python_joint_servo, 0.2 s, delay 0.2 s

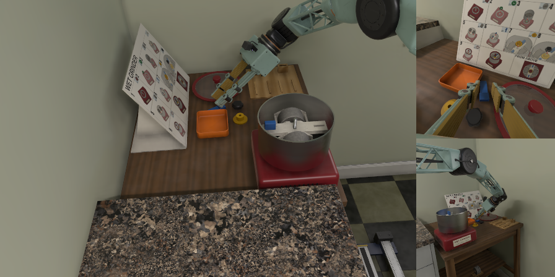R joints -20 84 40 56 67 67, 960 612 55, -22 73 -65, 97 26 -3, 38. Torso joints 242. Camera -89 592 850, 72 6 -69, -1 -100 -10
arm.servo_j([-0.349, 1.462, 0.694, 0.977, 1.165, 1.174])
arm.gripper.move(0.038)
torso.move(0.242)

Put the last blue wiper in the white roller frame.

arm.servo_j([-0.347, 1.479, 0.684, 0.988, 1.163, 1.161])
